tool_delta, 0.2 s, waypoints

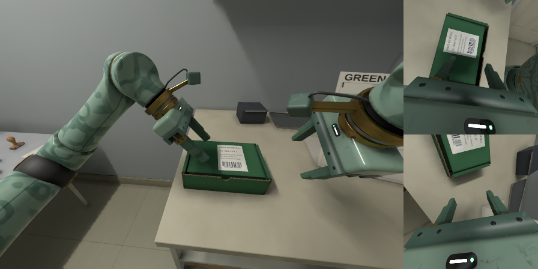R 210 189 205, 4 87 50, 7 -50 86, 71. L 5 209 260, 64 76 -5, -8 1 -100, 68. Base. Head 6 34. Camera 1166, 0 56 83, 100 0 0

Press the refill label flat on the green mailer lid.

R500500500500500500503 L457502432499500500508 B500500500
